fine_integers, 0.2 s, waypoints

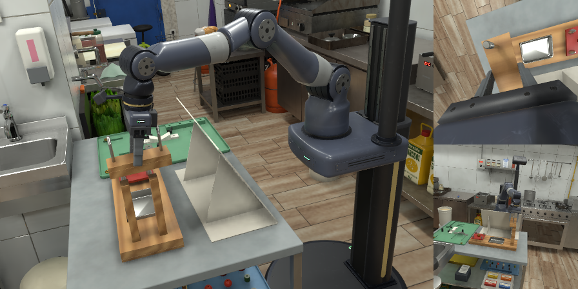R 700 221 1120, 20 1 -98, 4 -100 0, 53. Base. Camera 722 1129 1556, -22 -87 -43, -96 28 -8
70034,22058,111980,-31190,-640,-3109,5343,0,0,0

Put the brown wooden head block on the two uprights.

70466,23334,111472,-31167,-87,-3181,4368,1,-1,-1
